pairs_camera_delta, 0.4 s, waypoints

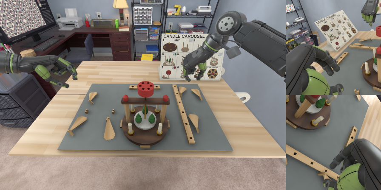R 221 -73 536, 29 60 75, -95 12 27, 12, tips 15 27 125, 16 65 126, 6 43 74, -10 40 66, -22 39 59. L -267 -52 447, 56 63 54, -59 76 -28, 23, tips 14 -27 124, 24 -66 125, 6 -66 125, -10 -40 66, -21 -39 60. Base. Head 0 42. Camera 500, 0 -74 -67

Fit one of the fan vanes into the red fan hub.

R: position x=+53 y=+38 z=+72 rotation rx=+2.5 ry=-2.2 rz=-11.8 grip=-11 thumb thumb_x=+1 thumb_y=+10 thumb_z=-3 index index_x=+1 index_y=-10 index_z=-3 middle middle_x=+0 middle_y=+0 middle_z=-2 ring ring_x=+0 ring_y=+0 ring_z=-3 little little_x=+0 little_y=+0 little_z=-2 | L: position x=+0 y=+0 z=+0 thumb thumb_x=+0 thumb_y=+0 thumb_z=+0 index index_x=+0 index_y=+0 index_z=+0 middle middle_x=+0 middle_y=-1 middle_z=+0 ring ring_x=+0 ring_y=+0 ring_z=+0 little little_x=+0 little_y=+0 little_z=+0 | base forward=+0 left=+0 turn_left=+0.0
